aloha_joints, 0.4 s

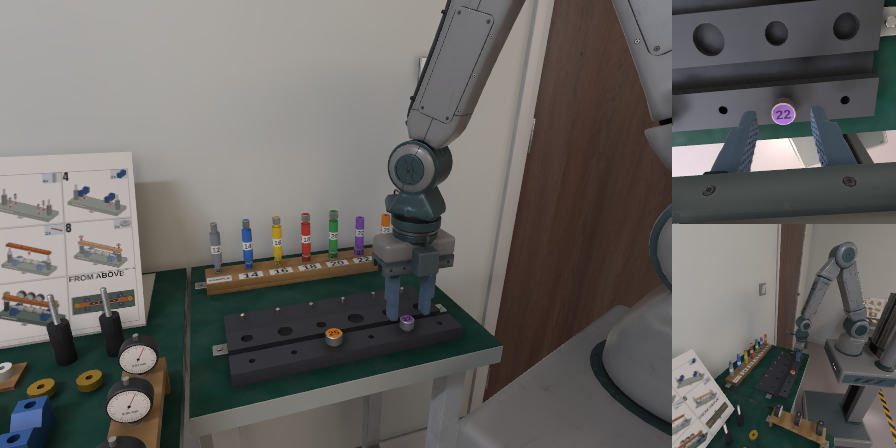R joints -5 22 8 140 -9 18 38, 374 66 56, 0 0 -100, -30 -95 0, 44. Torso joints 519. Base. Camera 12 471 392, 76 -55 -35, -59 -81 1
[-0.085, 0.389, 0.133, 2.444, -0.159, 0.319, 0.667, 0.40, 0.519, 0.000, 0.000, 0.000]

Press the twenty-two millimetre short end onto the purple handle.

[-0.107, 0.441, 0.110, 2.442, -0.173, 0.269, 0.680, 0.40, 0.519, 0.000, 0.000, 0.000]
